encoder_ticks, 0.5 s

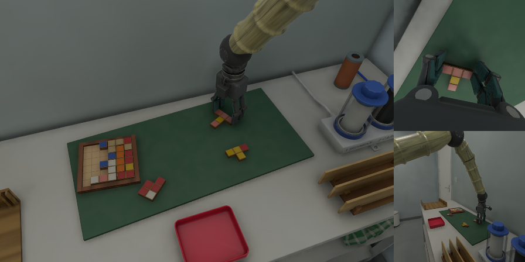R joints 122 14 -4 87 -7 -34 77, 813 -401 35, 1 0 -100, -100 -7 -1, 66. Torso joints 662. Camera 387 120 735, 47 -43 -77, -66 -75 1
3434,2210,2001,3037,1966,1665,2930,66,662

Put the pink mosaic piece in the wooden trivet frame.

3454,2207,1999,3044,1965,1651,2922,62,662
